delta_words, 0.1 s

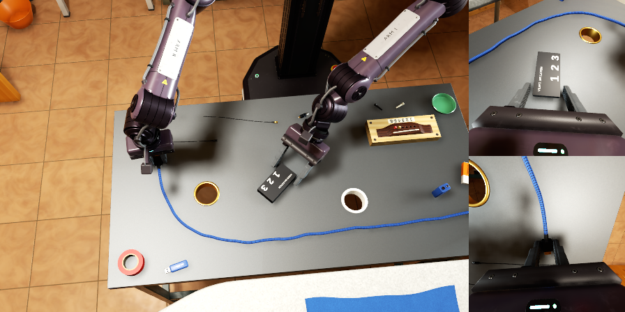R -226 1015 445, 0 100 0, -98 0 -18, 25. L 123 1011 405, -45 74 -49, -74 0 67, 66. Camera 1027, -1 91 41, 100 2 0

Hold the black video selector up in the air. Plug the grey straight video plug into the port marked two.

R right 1 close 25 L right 0 tipaway 0 close 40
